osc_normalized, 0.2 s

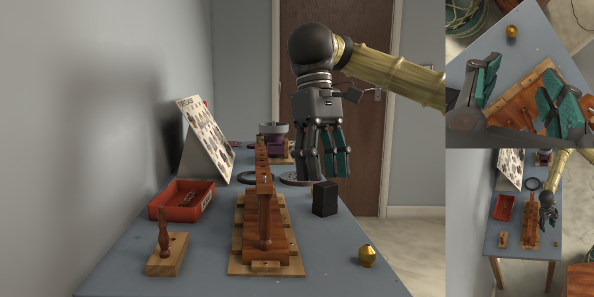R 621 31 154, -7 26 -96, 82 56 9, 60. Camera 759 612 321, 7 -98 -21, -100 -7 -3

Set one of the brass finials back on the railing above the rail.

[-0.154, 0.133, -0.178, -0.128, -0.066, 0.184, -0.07]
